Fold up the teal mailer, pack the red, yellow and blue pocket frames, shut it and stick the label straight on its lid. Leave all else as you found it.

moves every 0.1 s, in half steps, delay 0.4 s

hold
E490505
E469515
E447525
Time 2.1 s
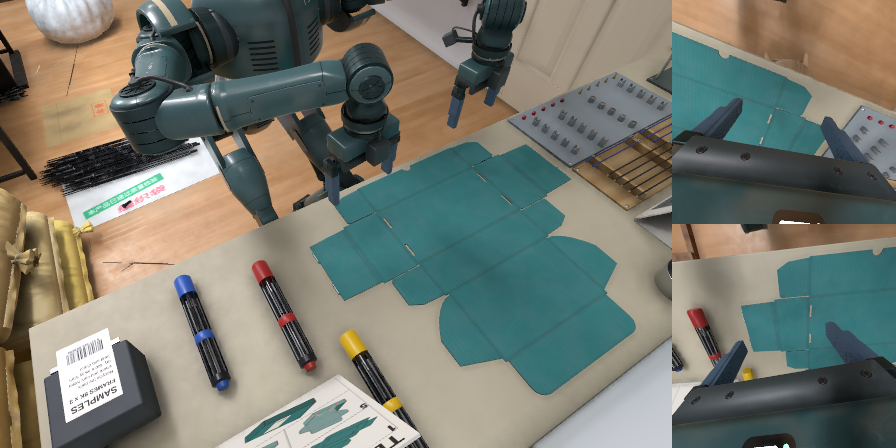C553 R510630372500600500579500562110e436586363 L571636429500600500579500561110e584593502

E441528
E455521
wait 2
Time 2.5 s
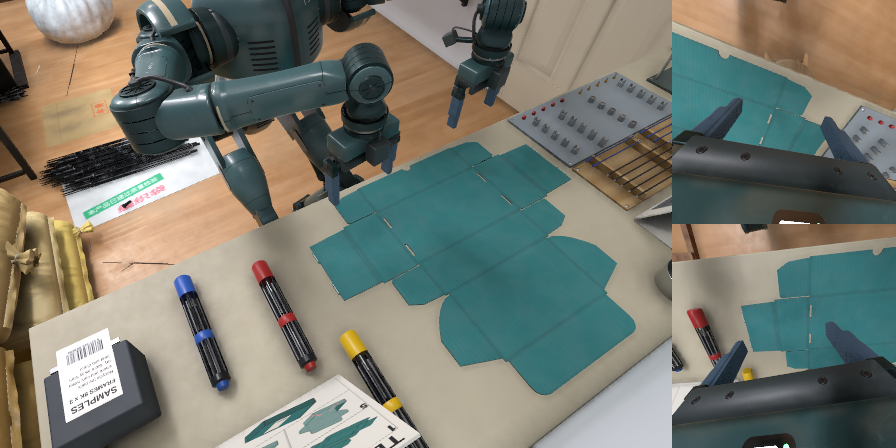C553 R510630372500600500579500562110e436586363 L571636429500600500579500561110e584593502

hold
hold
hold
hold
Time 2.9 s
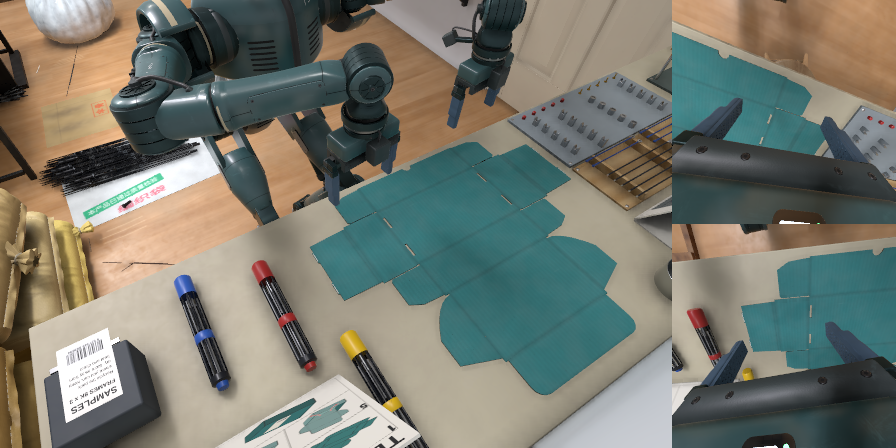C553 R510630372500600500579500562110e436586363 L571636429500600500579500561110e584593502

hold
B502503498
B505509495
B509516492
B513521489
B517526485
B519530483
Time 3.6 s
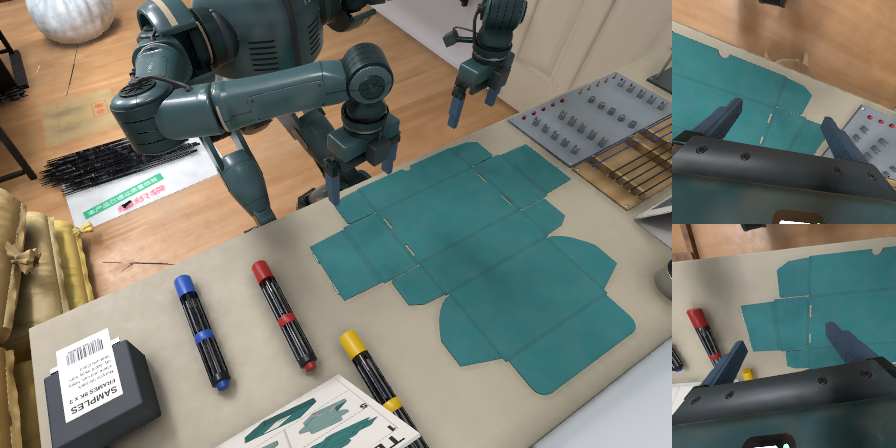C553 R510630372500600500579500561110e436586363 L572636428500600500579500561110e584593502

B520533482
B521533482
B520532482
B519531483
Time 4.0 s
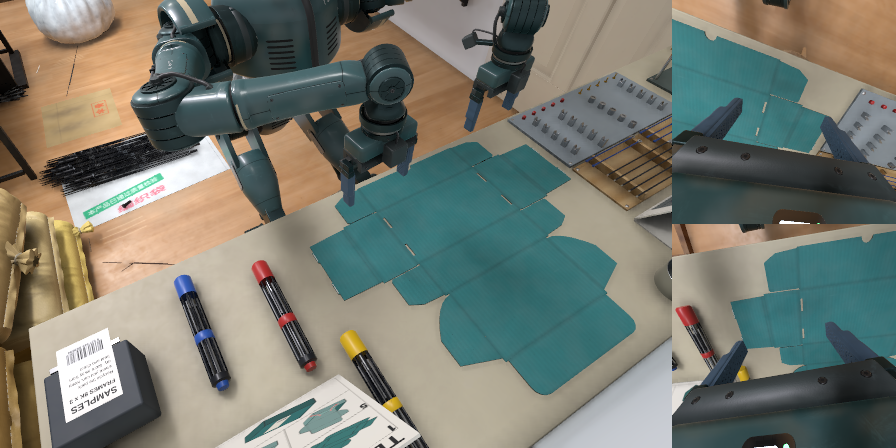C553 R518630371500600500581500558110e442586365 L581636425500600500581500558110e595593499

B517528484
B515524487
B511518490
B508512493
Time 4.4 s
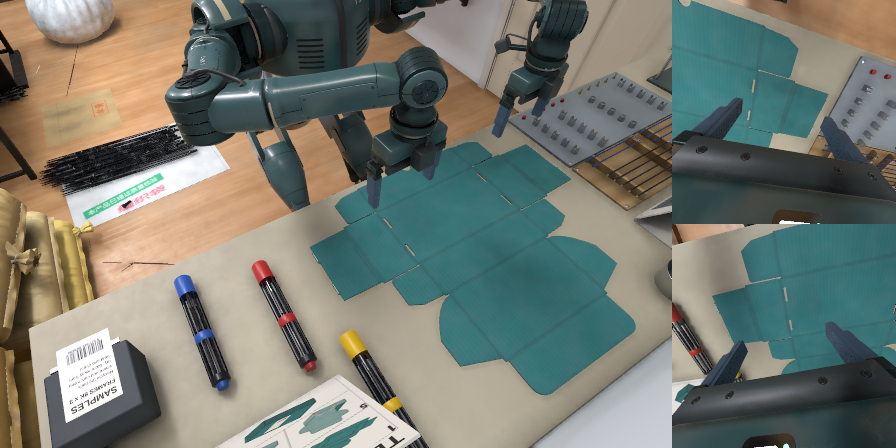C553 R529630369500600500584500553110e453586367 L595636419500600500585500553110e613593492

B504506496
hold
hold
hold
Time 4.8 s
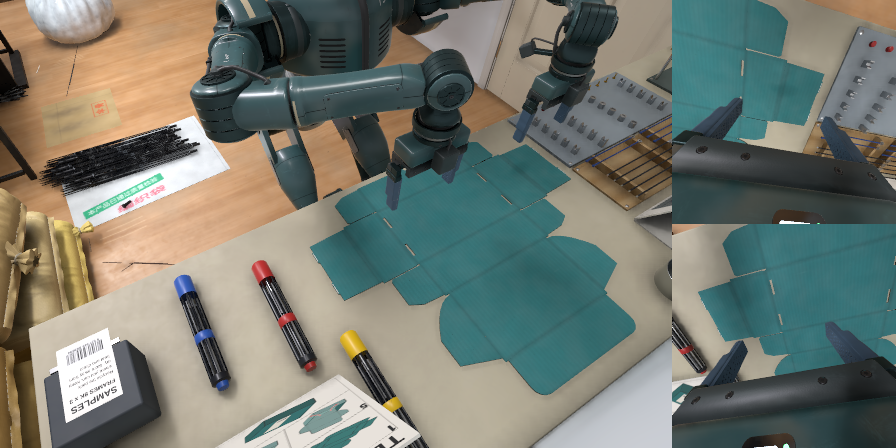C553 R536630367499600500586500550110e461586369 L605636415500600500586501550110e626593487

hold
R489510528 L480504482
R476520560 L460508461
R467526575 L445510446
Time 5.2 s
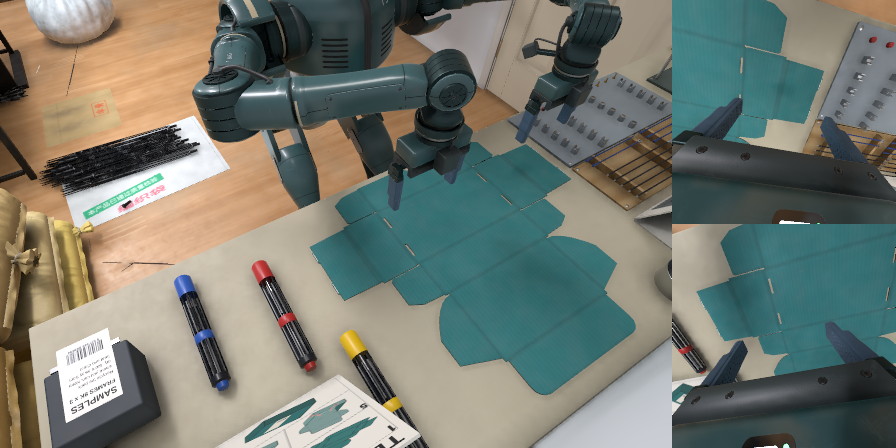C553 R536630367500600500587500550110e462586369 L605636415500600500587500550110e628593486

R463528585 L438512440
R461530593 L432514437
R462530591 L432516437
R462530591e493500501 L434524442
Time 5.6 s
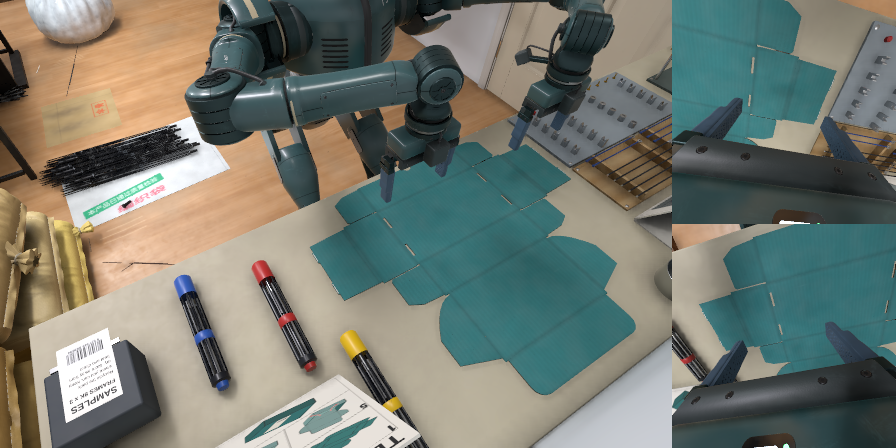C553 R533633376500600500587500550110e459587369 L599637409500600500587500550110e626593481

R461530590 L436532450e463504440
R464526583 L445536462
R472522569 L459532475
R485512540 L479520488
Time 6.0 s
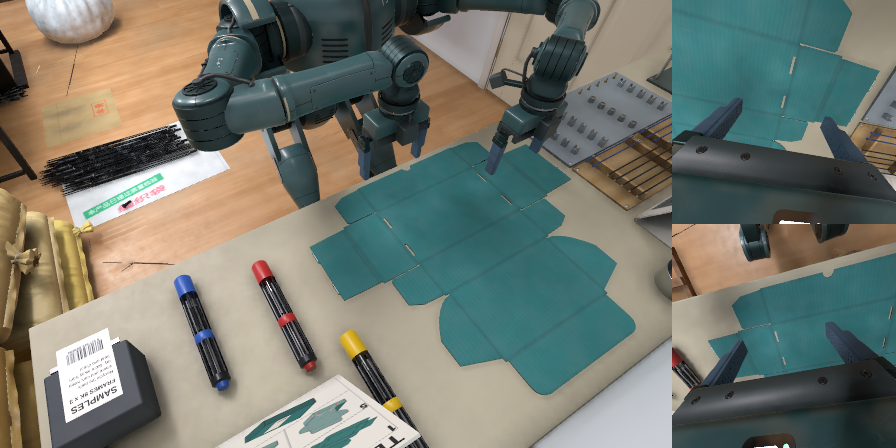C553 R524640395500600500587500550110e454589368 L585640395500600500587500550110e620593464

hold
R500500500 L500500500
hold
R502502501500500500492 L500504500
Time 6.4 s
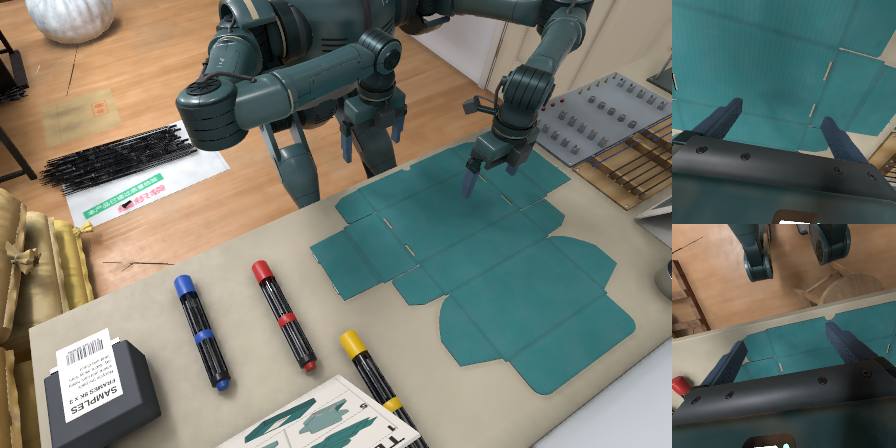C553 R517645412500600500587500550110e455589368 L574648388500600500587500550110e613595453

R505514503 L500528500
R507530504500504500482 L500554500
R510542503502506501500 L500564500
R513546505500506500485 L499560502
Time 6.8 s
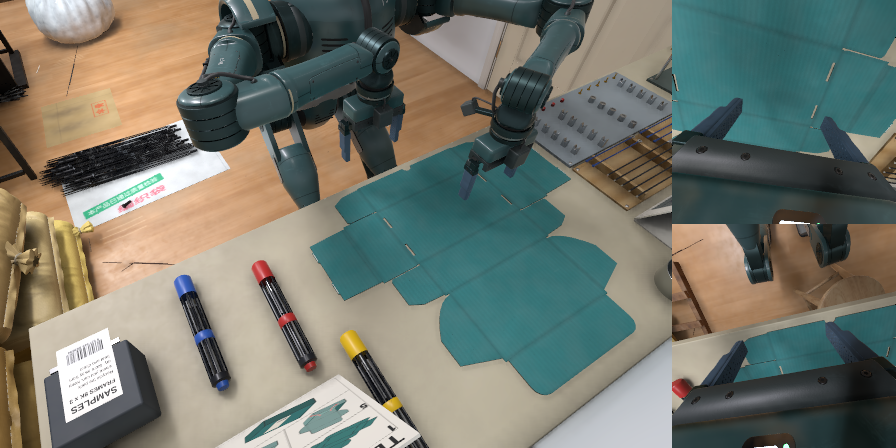C553 R516645412500600500587500550110e455589368 L574648388500600500587500550110e612596453

R512548507500506500500 L501546503
R512548507500506500489 L501534503
R510544506500506500500 L498532508504502497500
R508536502 L498536512506504497500
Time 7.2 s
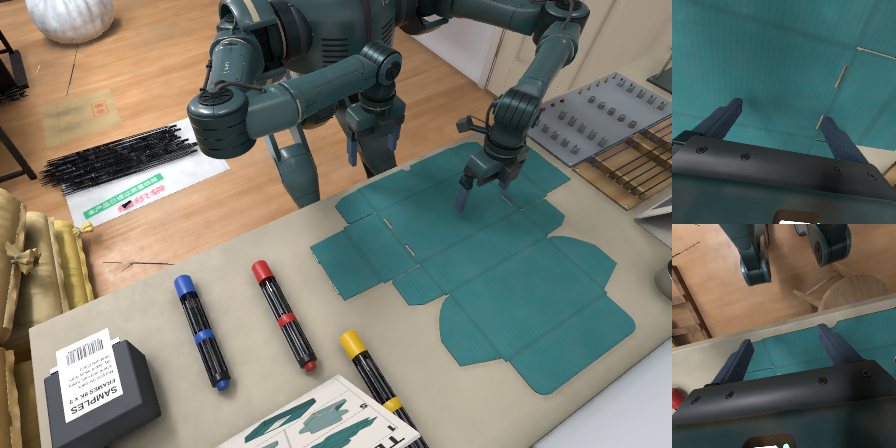C553 R518652413500600501588500547085e458592368 L574659388500600500587500550110e612600452

R507532495500502500500 L497540514
R508528491
R510516483
R510508478
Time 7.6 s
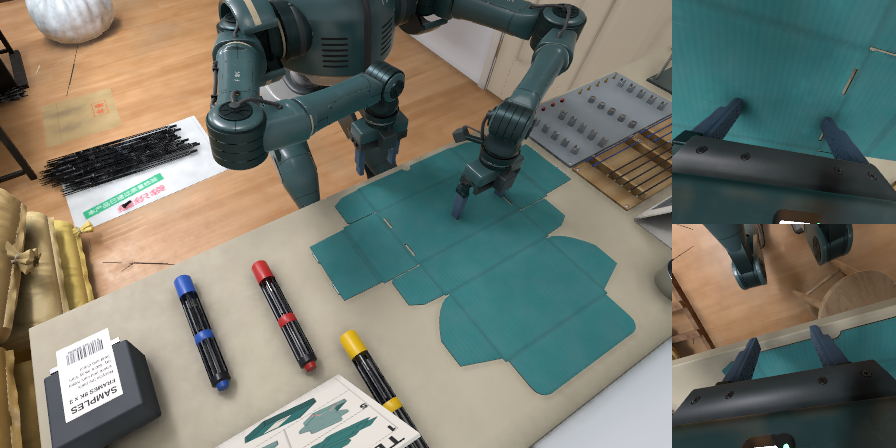C553 R521662415499600500590500543070e462598367 L574664388500600499587500550110e613604452

R512506479500500496500 L497540514
R508502482503502490500
R506500485506500485500e461502496
R506498485505498482500e460498498
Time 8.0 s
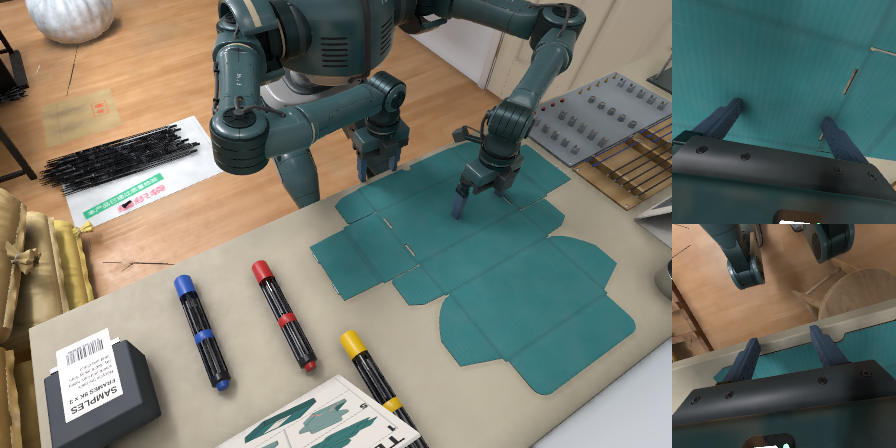C553 R522666414499600501590500543070e463601367 L574664388500600499587500550110e613604452

R506498485501488489500e474502497
R506498485496478495500e491498500
R506486485494482503500
R509472484492492507500
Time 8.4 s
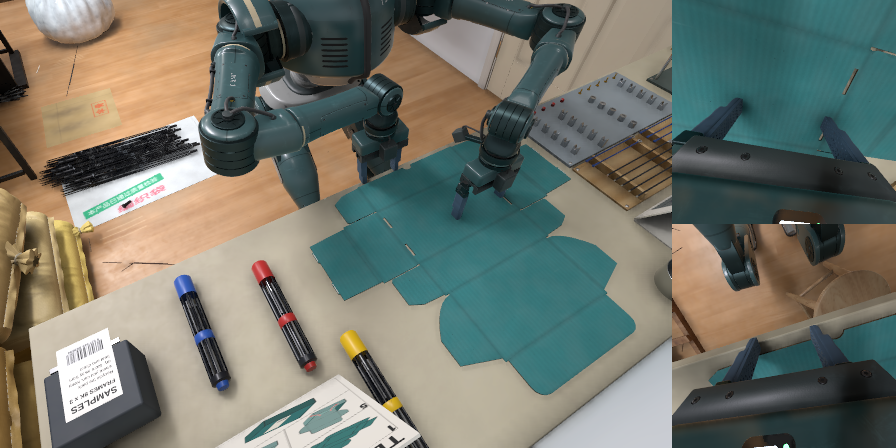C553 R522665413506600506590492543070e459601367 L574664388500600499587500550110e613604453

R515462478491498508500 L497540514508506498500
R518460471491500508494
R520454461
R525454452497496498484 L497540514
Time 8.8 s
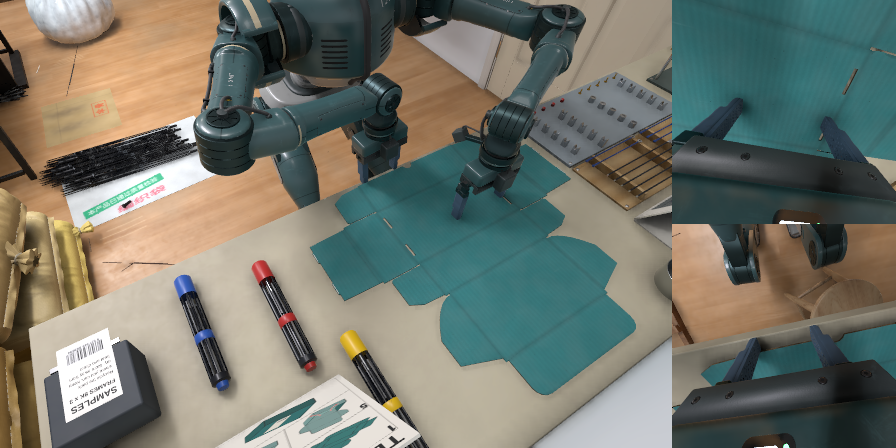C553 R522663412504600505585494553070e457600367 L574664388500600499587500550110e613604453

R525460439497498496500
R524470429497502496479
R520486424
R517502425498502499478
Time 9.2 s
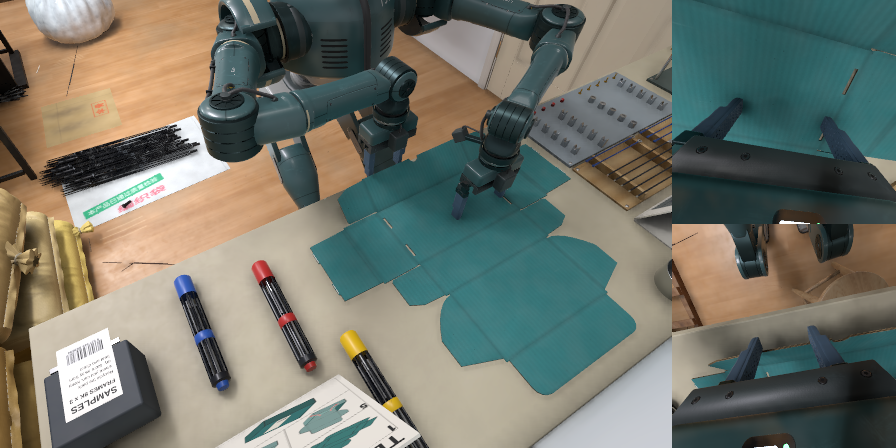C553 R524654407498600501585501552061e461594368 L574664388500600499586500550110e613604453

R514516430
R515524437498500499484e497508498
R514530451
R513532461
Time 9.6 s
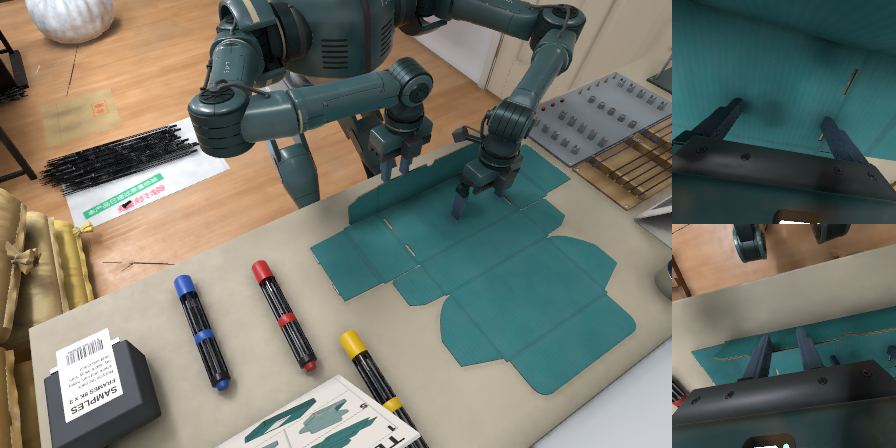C553 R529649393499600501586500551031e458592368 L574664388500600499586500550110e613604453

R509528475
R506516485
R497498498
R487476511500502500490
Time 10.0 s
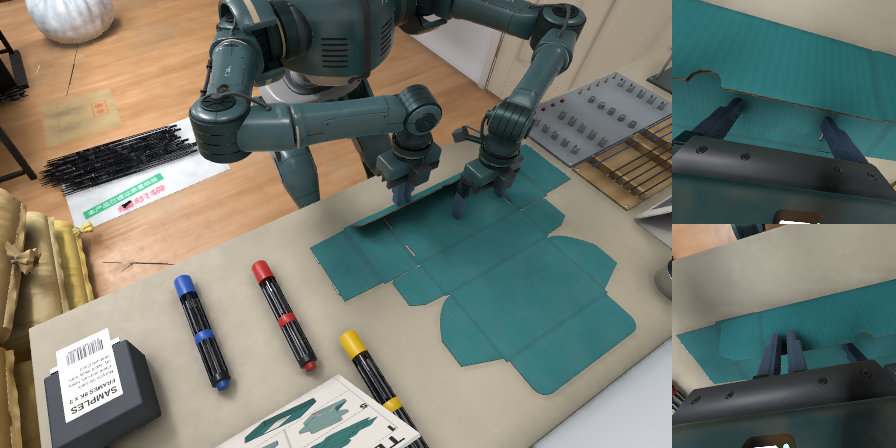C553 R531654382499600500586501550010e458594367 L574664388500600499586500550110e613604453

R473454524
R463446532501500498500
R447454532505500491500
R433466529510500483500
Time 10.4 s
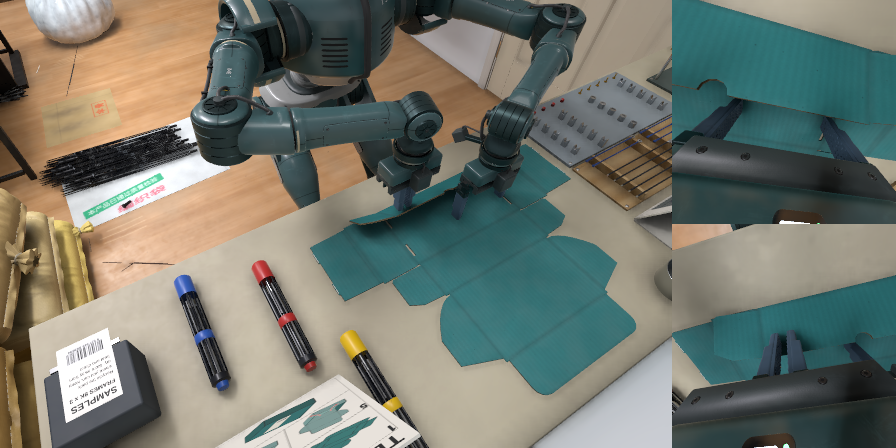C553 R531654381499600500586500550010e458596367 L574664388500600499586500550110e613604453

R423486526513500477500
R422504520516500475500
R428518514516500475500
R439522507513500477500
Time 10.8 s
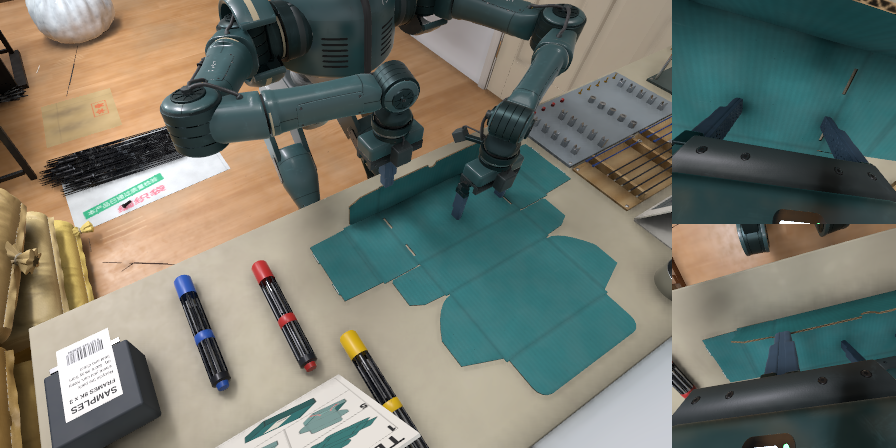C553 R521644388505600503587495550000e449592367 L574664388500600499586500550110e613604453

R467516502
R491506500504498497500
hold
hold
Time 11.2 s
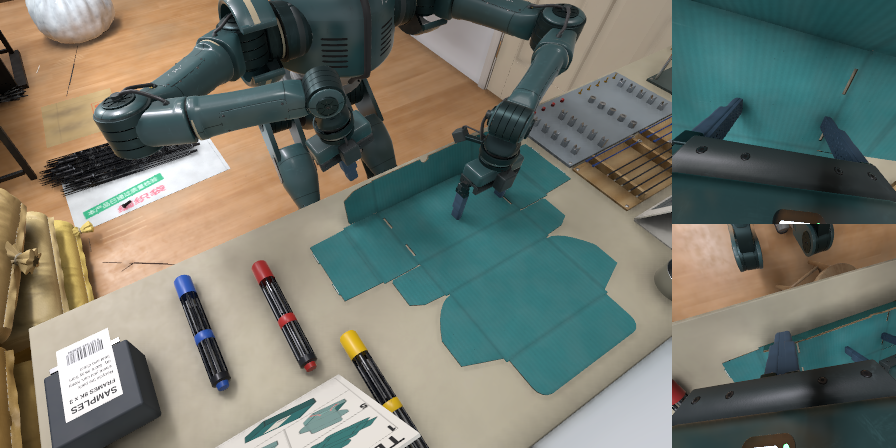C553 R505645392524596513583473548000e420598374 L574664388500600499586500550110e613604453

hold
hold
R502502497
hold
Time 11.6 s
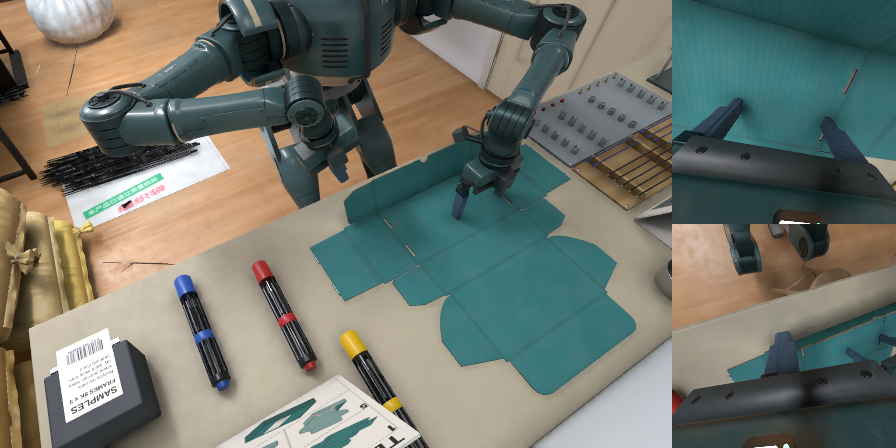C553 R502646392527595516582469548000e412600378 L574664388500600499587500550110e613604453

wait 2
R514536492e513502493
R527570485
R529578484
R524570482
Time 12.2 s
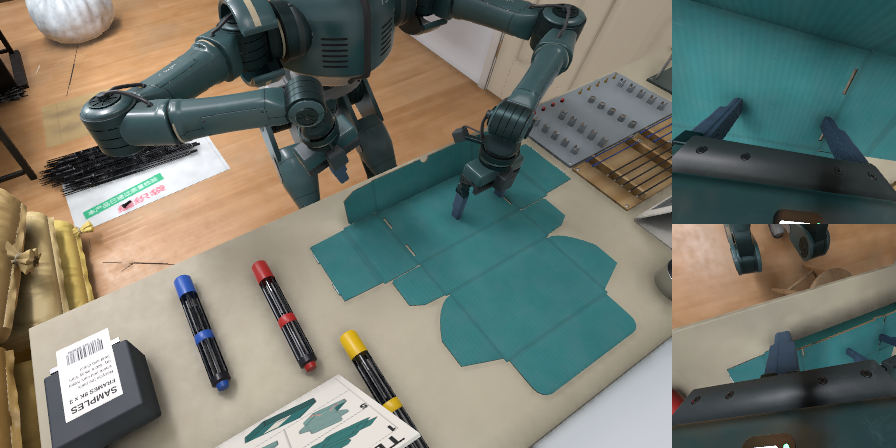C553 R502646392527595516582469548000e412600378 L574664388500600499587500550110e613604453

R515540458
R508510438
R517492438
R531486449
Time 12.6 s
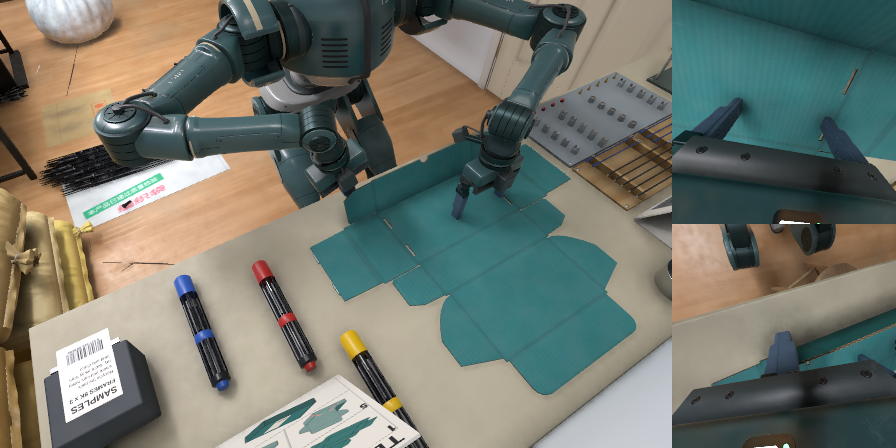C553 R507660389527595516582469548000e417603375 L574664388500600499587500550110e613604453

R547484462
R556488474
R559494492
R559498506e553492484
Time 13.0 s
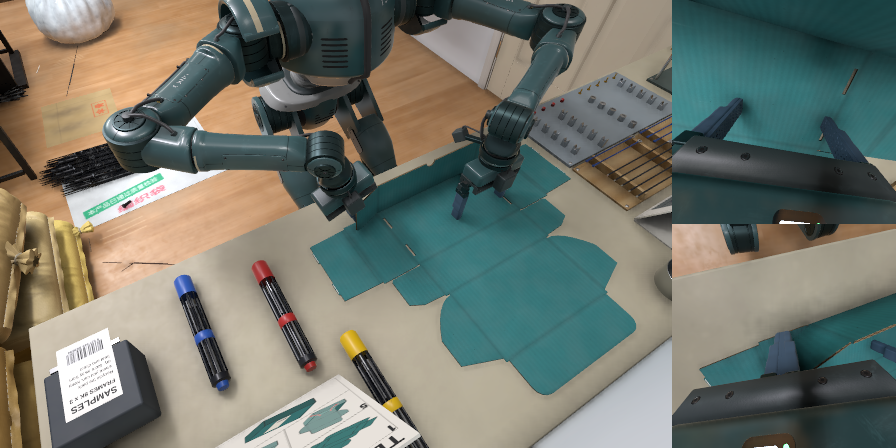C553 R511662378527595516582469548000e420605374 L574664388500600499587500550110e613604453

R552502518
R544508527
R534512533
R525514537500500500500
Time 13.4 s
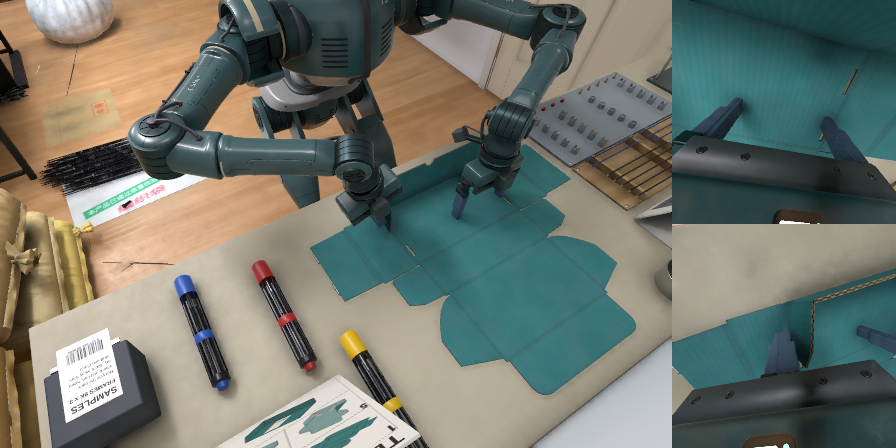C553 R522659375527595516582469548000e431605370 L574664388500600499587500550110e613604453

R513514537
R506514533
R502510524
R500506512
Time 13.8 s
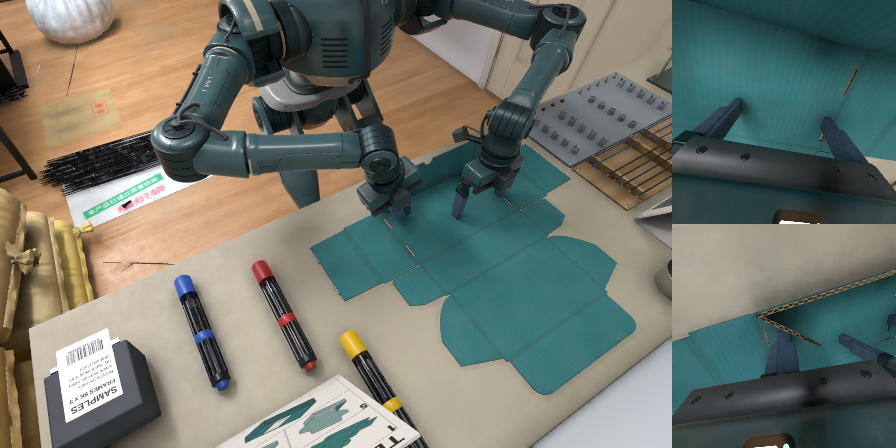C553 R531660381527595516582469548000e441604368 L574664388500600499587500550110e613604453

hold
R503498490499500502500
R508484465497500505500
R511466444494500510510
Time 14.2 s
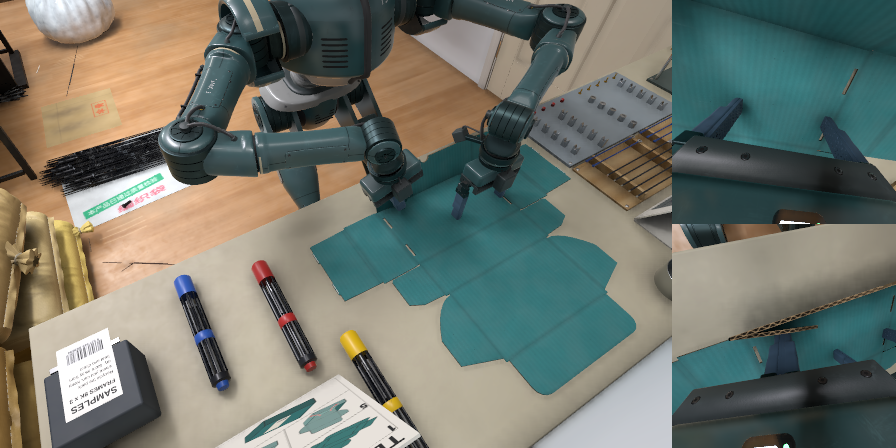C553 R532662388527595516582469548000e443605367 L574664388500600499587500550110e613604453

R505444438495500513508
R498430439492500514515
R491434435493500512500
R489446425494500510522
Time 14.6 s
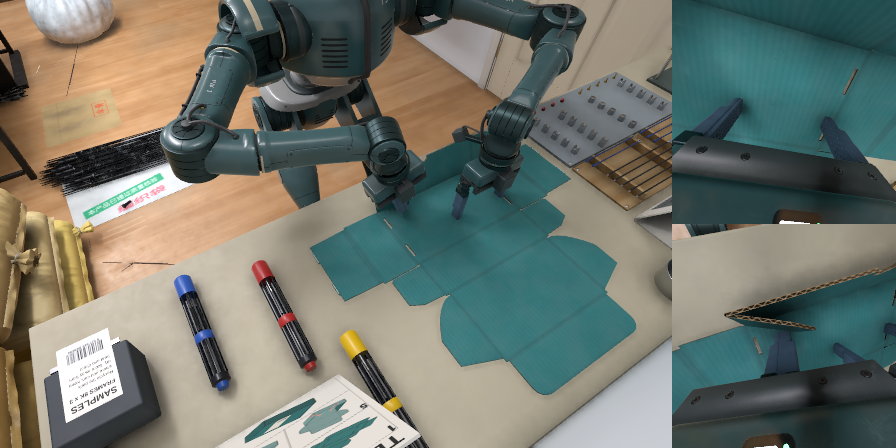C553 R533660383524596514583472548000e444604367 L574664388500600499587500550110e613604453

R493476415495500509500e518478501
R499504408495500509520
R499526408496500507500
R500538410497500505510
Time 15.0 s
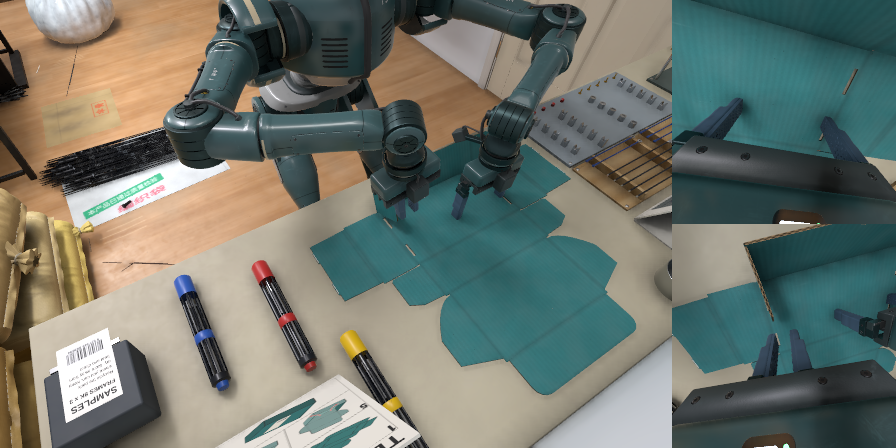C553 R532646369515598509585483550022e448597367 L574664388500600499587500550110e613604453

R500556427
R503572449
R503574467497500501500
R503558483
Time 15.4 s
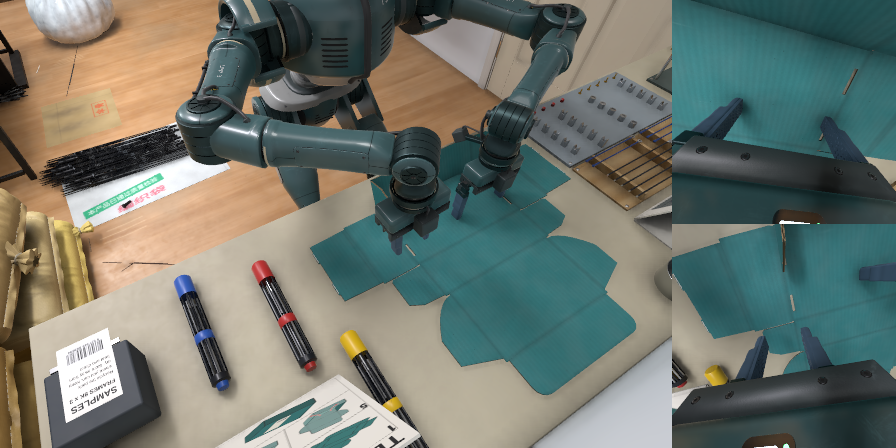C553 R531647349509599506586489550050e453595367 L574664388500600499587500550110e613604453

R502532492
R502512497
hold
hold
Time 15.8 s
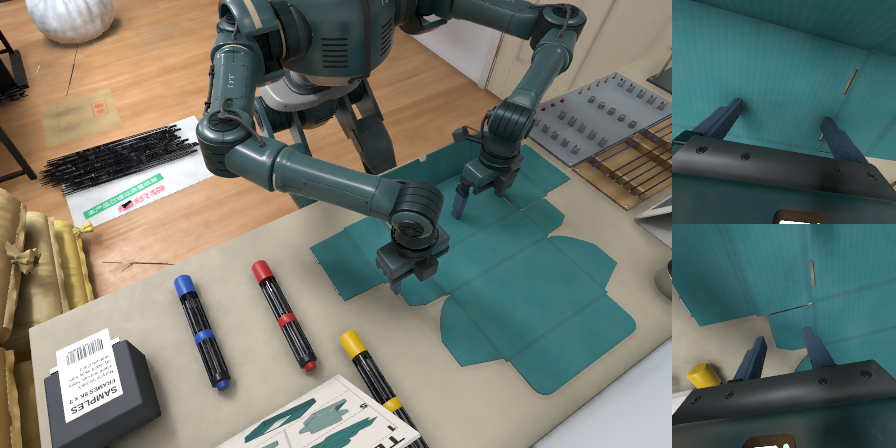C553 R532660339508600505586490550051e458601367 L574664388500600499587500550110e613604453

R503514502
R509524505
R520518509502500501500
R527506513
R524506511
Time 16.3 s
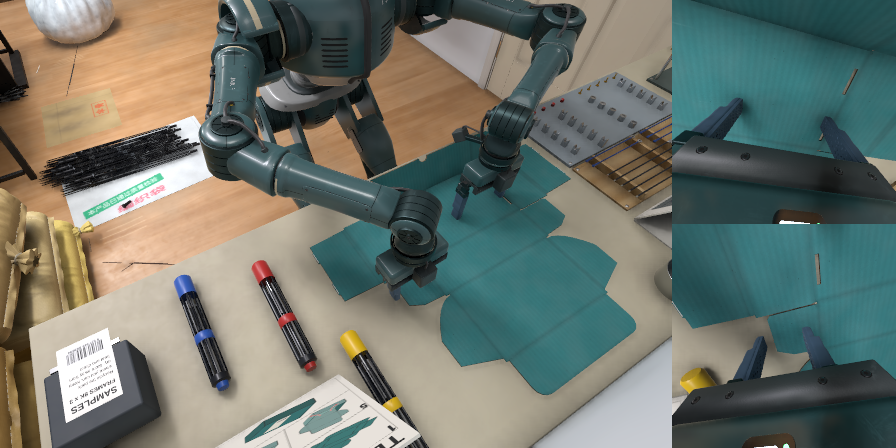C553 R532663339509600505586490550051e459603367 L574664388500600499587500550110e613604453

hold
R516502509
R516494509
R517482510
